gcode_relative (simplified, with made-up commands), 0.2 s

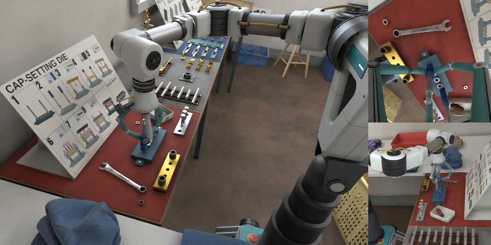R 536 16 51, 0 1 -100, 57 -82 -1, 18, tips 0 -15 167, 13 9 167, -13 7 167. Base. Camera 313 574 597, 15 -79 -60, -96 -25 9

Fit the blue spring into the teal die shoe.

G91 G1 X-0.9 Y0.3 Z-6.2 A0.0 B0.0 C0.0 S2.8
